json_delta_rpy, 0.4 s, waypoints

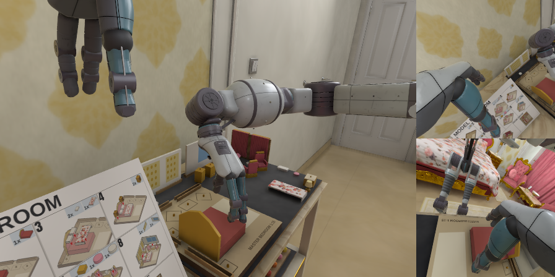R 525 136 913, -1 -4 -100, -94 33 0, 112, tips 21 -10 153, 30 128 154, 6 116 154. L 464 451 1228, 0 0 -100, -100 0 0, 119, tips 22 14 152, 30 -130 154, 6 -130 154. Base. Camera 130 564 1287, 70 -63 -34, -65 -76 5

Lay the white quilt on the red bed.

{"right": {"position": {"x": 2.1, "y": -47.2, "z": 4.5}, "rotation": {"roll": 0.5, "pitch": 0.1, "yaw": -34.6}, "grip": 0.71, "thumb": {"thumb_x": 0.0, "thumb_y": 23.0, "thumb_z": 3.0}, "index": {"index_x": 0.0, "index_y": -15.0, "index_z": 3.0}, "middle": {"middle_x": 0.0, "middle_y": -8.8, "middle_z": -0.2}}, "left": {"position": {"x": -0.2, "y": 0.7, "z": -0.2}, "rotation": {"roll": 0.1, "pitch": 0.1, "yaw": 0.0}}, "base": {"forward": 0.0, "left": 0.1, "turn_left": 0.0}}
